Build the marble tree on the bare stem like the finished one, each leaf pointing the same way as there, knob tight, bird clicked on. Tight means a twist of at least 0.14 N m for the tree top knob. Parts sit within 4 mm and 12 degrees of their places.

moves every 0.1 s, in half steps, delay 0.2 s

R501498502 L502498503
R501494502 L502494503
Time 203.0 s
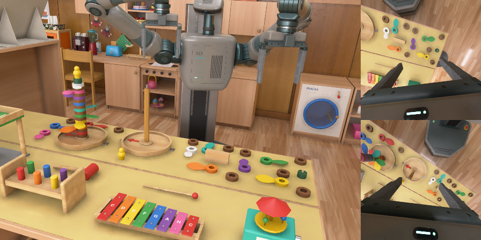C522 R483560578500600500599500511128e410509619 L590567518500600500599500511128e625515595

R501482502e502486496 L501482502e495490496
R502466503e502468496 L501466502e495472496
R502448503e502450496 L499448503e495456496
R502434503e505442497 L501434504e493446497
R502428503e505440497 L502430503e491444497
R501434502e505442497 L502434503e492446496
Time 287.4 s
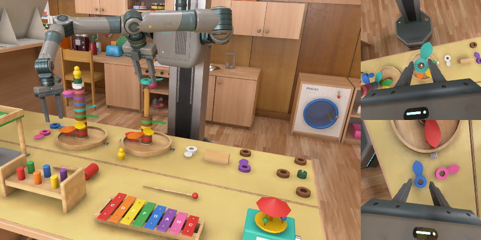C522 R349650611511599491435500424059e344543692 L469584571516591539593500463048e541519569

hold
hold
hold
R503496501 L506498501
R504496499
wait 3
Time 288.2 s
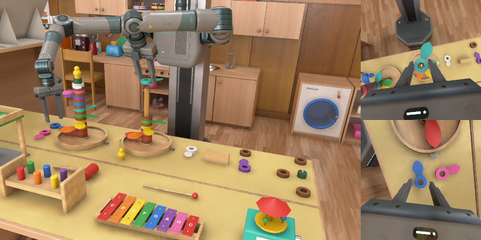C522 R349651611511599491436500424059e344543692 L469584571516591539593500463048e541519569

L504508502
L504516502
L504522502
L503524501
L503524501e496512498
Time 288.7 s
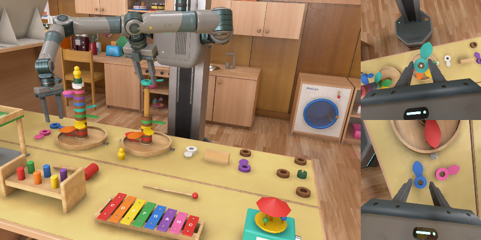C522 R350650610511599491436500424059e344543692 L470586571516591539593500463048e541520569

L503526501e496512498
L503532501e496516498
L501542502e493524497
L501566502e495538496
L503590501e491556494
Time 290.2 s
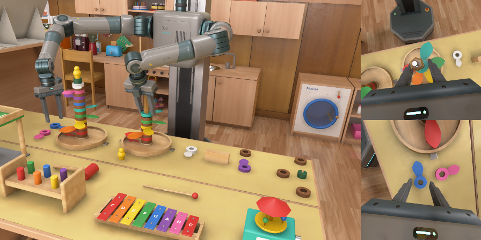C522 R350650610511599491436500424059e344543692 L470622571516591539593500463050e539540567

hold
L502492499
L499482491
L497470475
L508456448501498502500e490478502
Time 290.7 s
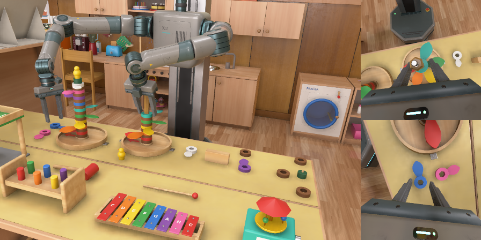C522 R350650610511599491436500424059e344543692 L470621571516591539593500464059e539540567

L530448423503494501500
L570460412504488499500
L610482414508484497500
L642510428508482497500
L658528444508482497500e609522492
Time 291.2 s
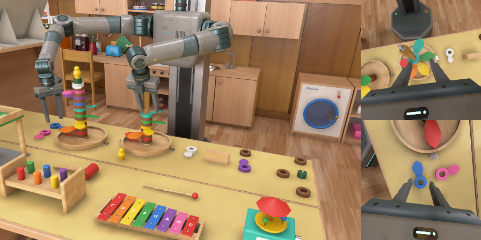C522 R350650610511599491436500424059e344542691 L475613558514590541595500467059e540536567

L666538458508480497500e618522498
L666544470509480499500e619522503
L669548480510480498500
L669548487510480498500
L669548497509480499500
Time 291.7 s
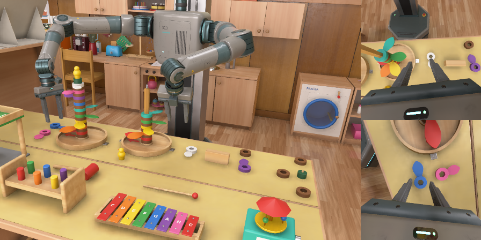C522 R350650610511599491436500424059e344542692 L507620548509587549598500481059e563540566

L670548506509482499500
L670548516509482499500e617524535
L669546522509482499500e609520538
L665548531509480499500
L662550536509482499500
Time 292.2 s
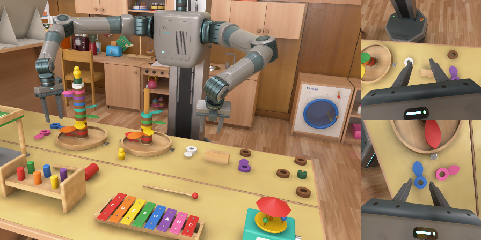C522 R350650610511599491436500424059e344542692 L541630548503583555600501494059e589546571

L649552540509482499500
L635552540507484500500
L609552534506488498500
L584552529504490499500
L553546520
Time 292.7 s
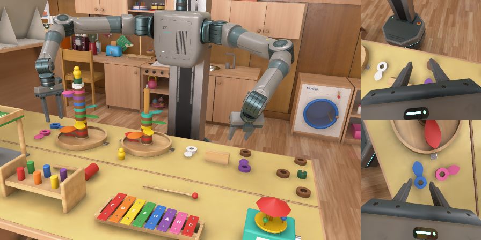C522 R350650610511599491436500424059e344542691 L571641554495580560600501507059e611550581

L531538513e502516503
L513524505e492508496
hold
hold
hold
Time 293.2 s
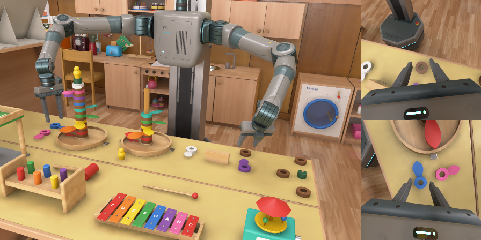C522 R350650610511599491436500424059e344542691 L580649558493579561599500510059e615554585

hold
hold
hold
L498498501
L497496502
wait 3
L498516501
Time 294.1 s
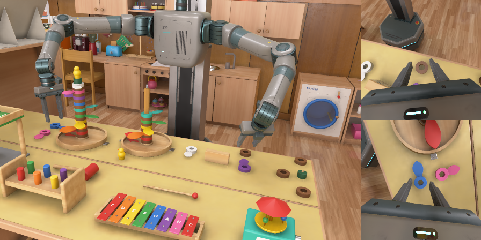C522 R350650610511599491436500424059e344542691 L580649558494579561599500510059e615554584

L497534502
L497544502
L499540503
L499530503
L499520503
L498510501
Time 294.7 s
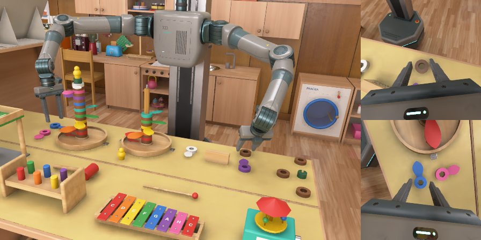C522 R350650610511599491436500424059e344542691 L580655558494579561599500510059e613557583

L498504501500500500460
L500498500500500500460
L501496502500500500460
L501494502500500500490
L501492502500500500490
